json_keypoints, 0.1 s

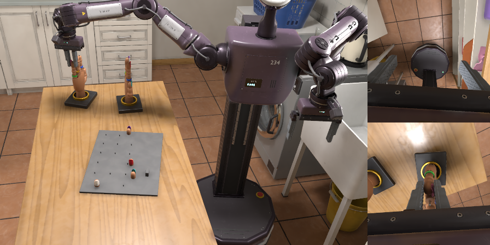R -17 -790 1093, 0 3 -100, -16 -99 -3, 18. L 538 59 1184, 0 0 -100, 0 -100 0, 110. Base. Camera 1379 -352 1829, -81 3 -59, 0 100 6
{"right": {"points": [-17.5, -794.1, 1212.5, -14.1, -771.4, 1093.2, -20.0, -808.5, 1091.9]}, "left": {"points": [538.1, 58.9, 1303.9, 537.9, -5.7, 1183.6, 537.9, 124.3, 1184.1]}, "base": [0.0, 0.0, 0.000]}

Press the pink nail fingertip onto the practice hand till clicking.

{"right": {"points": [-17.7, -793.8, 1214.7, -15.7, -780.0, 1095.1, -18.8, -799.7, 1094.5]}, "left": {"points": [538.2, 60.2, 1304.0, 537.9, -4.5, 1183.8, 538.0, 125.5, 1184.1]}, "base": [-0.1, 0.0, 0.000]}
